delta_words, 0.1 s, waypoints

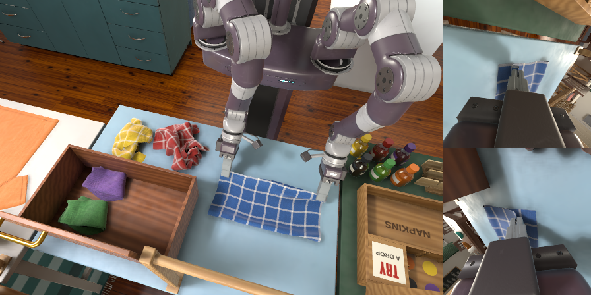R 26 820 432, -13 83 -55, 23 56 79, 2. L 335 819 346, -14 83 -54, -22 -56 -80, 2. Base. Camera 1657, 1 84 55, 100 -1 0

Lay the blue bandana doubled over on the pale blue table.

R right 2 down 8 away 7 tipright 1 open 3 L right 1 down 8 away 5 tipaway 0 close 2 B500500500
